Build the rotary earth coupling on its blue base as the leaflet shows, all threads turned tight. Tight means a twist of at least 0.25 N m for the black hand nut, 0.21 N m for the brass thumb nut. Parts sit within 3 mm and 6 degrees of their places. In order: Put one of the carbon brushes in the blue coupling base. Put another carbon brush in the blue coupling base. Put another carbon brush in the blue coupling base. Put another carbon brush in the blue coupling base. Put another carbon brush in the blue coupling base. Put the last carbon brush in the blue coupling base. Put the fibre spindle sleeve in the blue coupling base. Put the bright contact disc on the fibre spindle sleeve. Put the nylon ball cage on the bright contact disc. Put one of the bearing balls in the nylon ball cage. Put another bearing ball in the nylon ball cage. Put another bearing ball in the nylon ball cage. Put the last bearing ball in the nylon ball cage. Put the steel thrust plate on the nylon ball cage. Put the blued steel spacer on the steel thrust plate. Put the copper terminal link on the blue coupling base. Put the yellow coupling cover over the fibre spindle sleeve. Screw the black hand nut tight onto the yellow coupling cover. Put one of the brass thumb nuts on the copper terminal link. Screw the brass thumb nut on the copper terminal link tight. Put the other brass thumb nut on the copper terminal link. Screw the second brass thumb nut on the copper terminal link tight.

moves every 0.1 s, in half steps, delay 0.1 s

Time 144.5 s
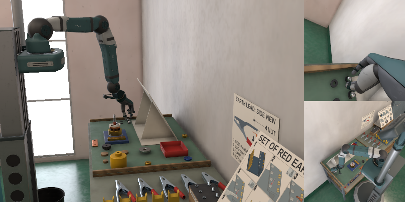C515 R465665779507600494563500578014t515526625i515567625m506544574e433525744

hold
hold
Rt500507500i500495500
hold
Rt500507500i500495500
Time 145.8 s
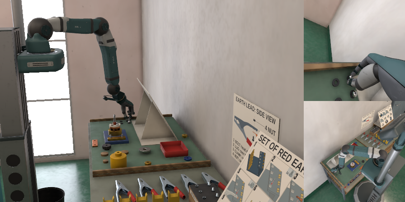C515 R465666779507600494563500578002t515535624i516559625m506544572e434527744

Rm500500497
hold
Rm500500497
hold
R498496500m500500497
R494478492502502500500
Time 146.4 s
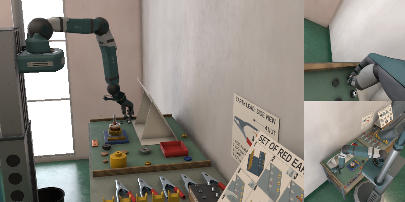C515 R465666779507600494563500578001t515536624i516560626m507544567e434527744

R486458480502504500500
R468456453505510503500
R450464426509516504500
R439474411511522505500
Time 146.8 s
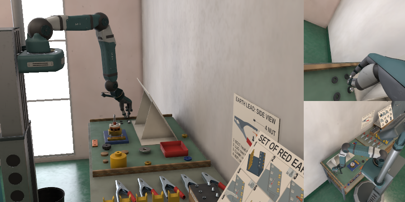C515 R462660774506600496565499576001t515536624i516560626m507544566e434520743

R436482406511522507500
R433486403511524507500
R433488403511524507500
R433490401511526507500
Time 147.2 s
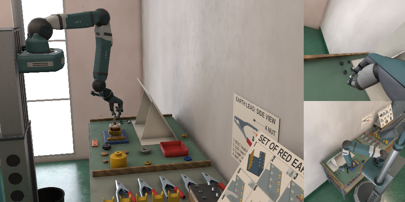C515 R448655756502600504576496564001t515536624i516560626m507544566e436516740

R437490402513528507500
R443490406513532505500
R448490409513534505500
R459488416513536505500
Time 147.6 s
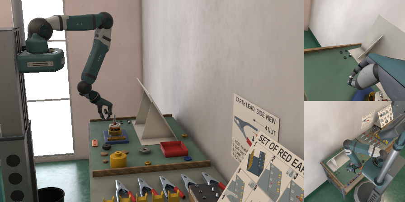C515 R435652737500599512588494547001t515536624i516560626m507544566e441522735

R473488425513536505500
R486490437514536503500
R497490446514536503500
R507488452516538502500
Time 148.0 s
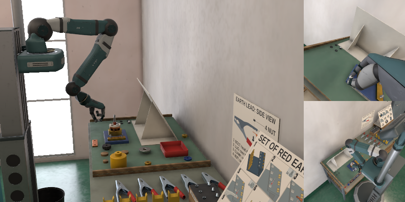C515 R428650722501597522597494523001t515536624i516560626m507544566e448530725

R516488459516536502500
R529488466516536502500
R538488470516536502500
R547486474516534502500
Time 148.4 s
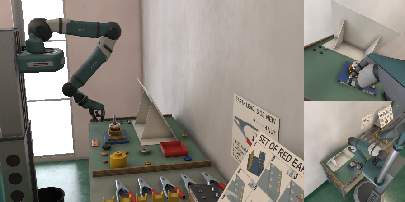C515 R432647714506594533600495496001t515536624i516560626m507544566e453532714

R553488476518534500500
R555494476518532500500
R551500477516530500500
R540512481513524499500
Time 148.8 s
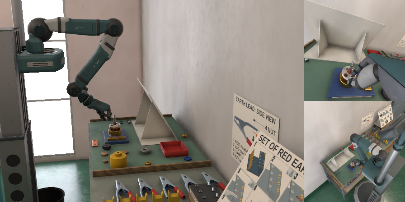C515 R442644709515589542596498471001t515536624i516560626m507544566e456527704

R526522486509516498500
R512518493504508499500
R505508497
hold
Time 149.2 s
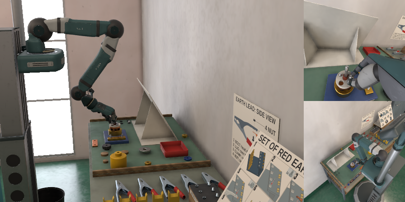C515 R449648707521586546591500459001t515536624i516560626m507544566e456529699

hold
R498504500
R498510500
R500510500t500507498m500500499
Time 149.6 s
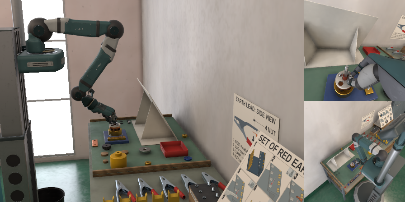C515 R449648706521586546591500459001t515536624i516560626m507544566e456530699

R500508500
hold
hold
hold
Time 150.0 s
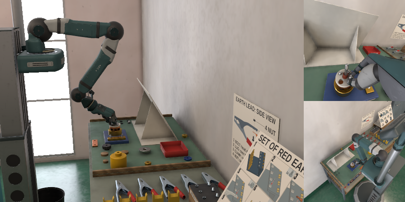C515 R449649706521586546591500459001t516536624i516560626m507544565e456531699

Rt500503499i501496499
Rt501500500i500499500
Rt500498500i500502500
Rt500496500i500504500
Rt500496500
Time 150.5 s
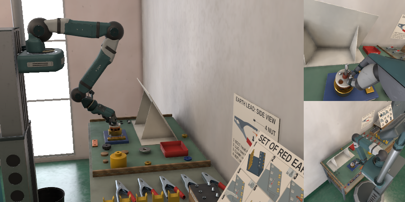C515 R449649706521586546591500459002t516535624i516561626m507544565e456531699

Ri499503500
Rt499496500i499503500
Ri499503500
Rt499497500i499503500
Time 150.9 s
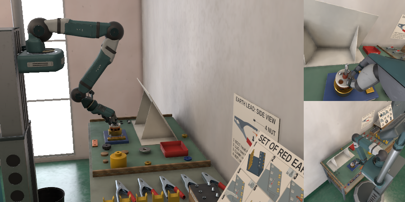C515 R449650707521586546591500459006t516532624i516563625m507544565e456531699

Rt499497501
Rt499499501i499503501
Rt500501500
R500482500
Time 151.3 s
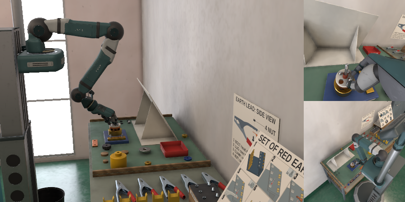C515 R449650707521586546591499459010t515529625i515564625m507544565e456531699

R501448502500498500500
R504416509496494499500t500496500i500502500m500499504
R508402518492486498500m500499505
R513406530486478497500i501500499m500500504
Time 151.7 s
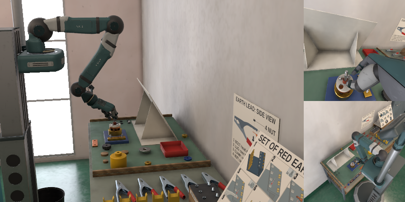C515 R449640707521586546592499461010t515530624i515567626m507544565e456521700

R517422539483470494500m500500502
R518442544481468493500m500500502
R518460545481468493500
R520474546482466491500m499500502
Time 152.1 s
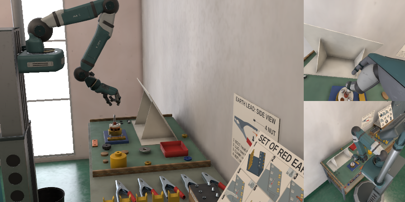C515 R452624714516591539598492479013t515527624i516567625m507543570e450499705

R521484548480466491500m499500502
R519490548480468491500m500500502
R519494548480468489500m500500502
R517496547480468489500m500500502
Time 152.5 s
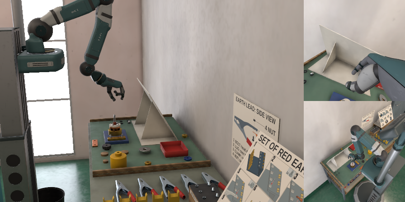C515 R456620723513595528599485505013t515527624i516567625m506543572e445490711

R517498547480468489500m500501502
R516498545480468489500
R514500545481470487500
R514500545482470488500
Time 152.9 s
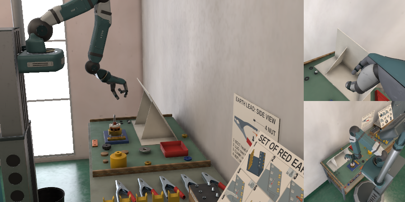C515 R460619732515597517593480531014t515527624i516567625m506543574e441487717

R511500546481470487500
R510498546481468485500
R508498543481470485500
R507500541481470485500
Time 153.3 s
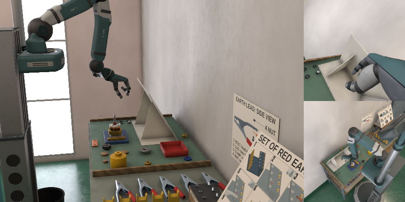C515 R463619740522597508581477553014t515527624i516567625m506544574e438486722

R505500540481470485500
R503502540481470485500
R502500542481470483500
R501500539481470483500
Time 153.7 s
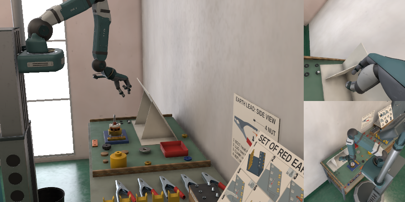C515 R465619748532595500565478573014t515527624i516567625m506544574e435486726

R499500537481470483500
R497502536481470483500
R495506536482470481500
R495512536482470481500
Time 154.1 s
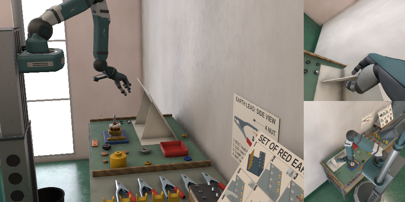C515 R466619756544590495545483588014t515527624i516567625m506544574e432487731

R498518534482472481500
R498530534482472481500
R496548534482472481500
R494572532484474482500
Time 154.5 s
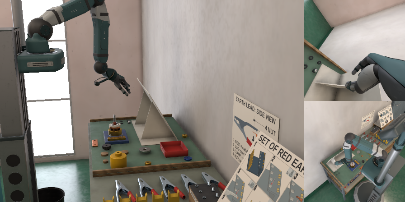C515 R466623763557582493524491597014t515527624i516567625m506544574e431492736

R495596528487478485500
R497608520490484489500
R497612512495492495500
R497600503
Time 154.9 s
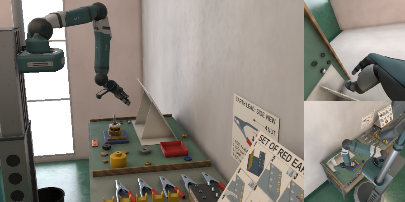C515 R466641769567574495508500600014t515527624i516567625m506544574e433511743

R498580501
R498552501
R498524501
hold
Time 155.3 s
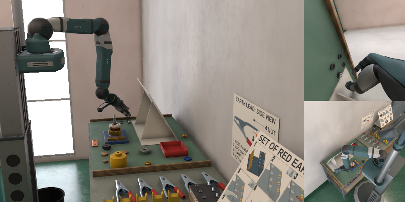C515 R466658769568574495507500600014t515527624i516567625m506544574e434529744

hold
hold
R498516500
R498532500
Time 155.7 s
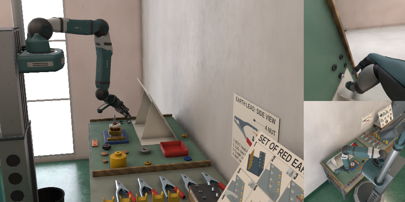C515 R466659769567574496507500600014t515527624i516567625m506544574e433529744

R498538500
R500530500500500498500
R500516500
R498506500
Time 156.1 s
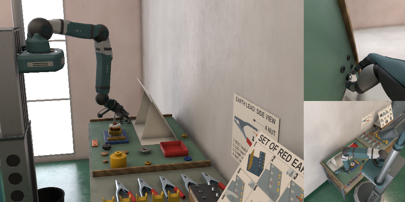C515 R466666769568573496506500600014t515527624i516567625m506544574e433536744

hold
Rt500505500i500496500
hold
Rt500505500
Rt500504500i500496500
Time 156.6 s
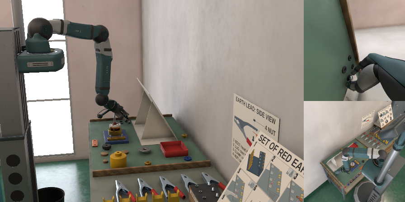C515 R466667769568573496506500600009t515530624i516565625m506544574e433537744

Rt500504500i500496500
Rt500504500i500496500
Rt500499500i500496500
Rt500501500i499500500
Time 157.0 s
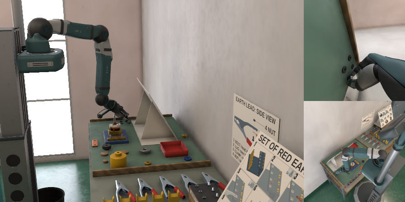C515 R466667769568573496506500600004t515534625i516561625m506544574e433537744

Rt500505499i500496499m500500499
Rt501509497i501495498m500500497
hold
Rt500508498i501494498m500500497
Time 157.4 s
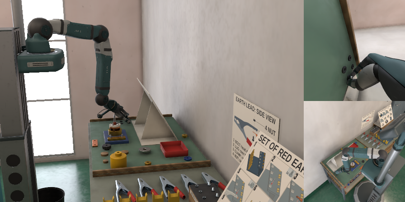C515 R466667769568573496506500600002t515534625i516560625m506544573e433537744

Rm500500497
Rm500500497
Rt501506498m500500497
hold
